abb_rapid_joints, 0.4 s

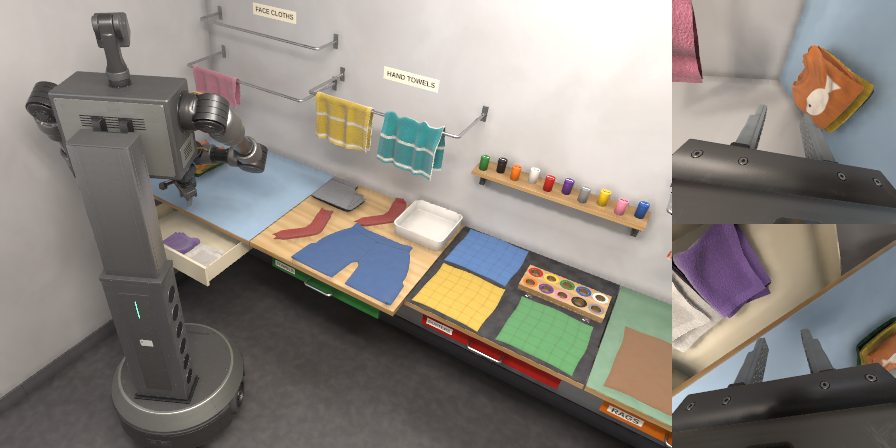R joints 40 14 -87 104 -64 -67 18, 362 -9 868, 34 20 -92, 62 69 38, 45. L joints 26 13 -50 97 23 -56 -70, 645 81 1033, 86 -15 -48, -47 14 -87, 45. Torso joints 918. Base. Camera -1396 -762 2112, 80 6 -60, 9 -100 3
T_ROB_R: MoveAbsJ [40.0,13.7,-86.8,104.0,-63.7,-67.1,17.9], vmax, fine, tool0;
T_ROB_R: g_MoveTo 44.8;
T_ROB_L: MoveAbsJ [26.0,13.4,-50.3,97.3,23.0,-55.9,-69.9], vmax, fine, tool0;
T_ROB_L: g_MoveTo 45.2;
Set_torso [918.5];
Set_base [0.0,0.0,0.0];

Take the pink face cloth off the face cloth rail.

T_ROB_R: MoveAbsJ [43.2,25.0,-85.5,113.5,-45.1,-67.9,14.6], vmax, fine, tool0;
T_ROB_L: MoveAbsJ [28.3,12.8,-48.1,98.2,19.3,-57.6,-69.0], vmax, fine, tool0;
